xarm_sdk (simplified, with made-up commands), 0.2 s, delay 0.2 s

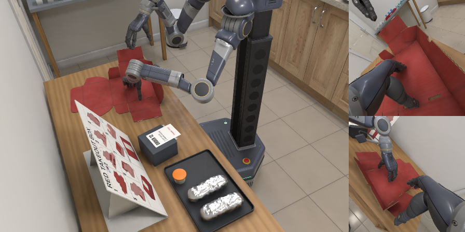R 444 -113 175, 1 6 -100, 87 49 4, 96, tips 15 -12 123, 21 105 125, 4 106 125, -12 106 122, -28 105 102. L 517 62 15, 2 -3 -100, -14 99 -3, 96, tips 16 9 123, 21 -104 125, 4 -107 125, -12 -107 122, -28 -104 103. Base. Camera 558 1266 916, -13 -73 -67, -97 24 -6
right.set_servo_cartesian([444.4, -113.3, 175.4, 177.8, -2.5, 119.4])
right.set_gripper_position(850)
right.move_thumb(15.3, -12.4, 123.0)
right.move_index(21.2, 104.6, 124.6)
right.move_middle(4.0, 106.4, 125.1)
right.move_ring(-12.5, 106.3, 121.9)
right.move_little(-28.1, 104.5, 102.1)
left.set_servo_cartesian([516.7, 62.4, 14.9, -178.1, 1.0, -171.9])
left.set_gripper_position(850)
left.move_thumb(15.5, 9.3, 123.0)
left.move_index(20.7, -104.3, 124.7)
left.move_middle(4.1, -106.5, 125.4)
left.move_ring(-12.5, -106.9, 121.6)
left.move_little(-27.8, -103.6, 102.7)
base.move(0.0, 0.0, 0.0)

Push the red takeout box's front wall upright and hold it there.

right.set_servo_cartesian([431.2, -82.4, 153.2, 184.1, 0.0, 104.2])
right.move_thumb(15.3, -12.5, 123.5)
right.move_index(21.2, 106.2, 124.4)
right.move_middle(4.1, 106.2, 125.7)
right.move_ring(-12.4, 106.5, 121.8)
right.move_little(-27.9, 103.9, 102.6)
left.set_servo_cartesian([513.7, 64.4, 4.1, -180.0, 0.2, -172.1])
left.set_gripper_position(751)
left.move_thumb(17.4, 8.4, 123.5)
left.move_index(21.0, -105.5, 124.4)
left.move_middle(5.9, -99.1, 127.6)
left.move_ring(-12.4, -107.0, 121.6)
left.move_little(-28.1, -104.0, 102.4)
base.move(0.0, -0.1, 0.0)
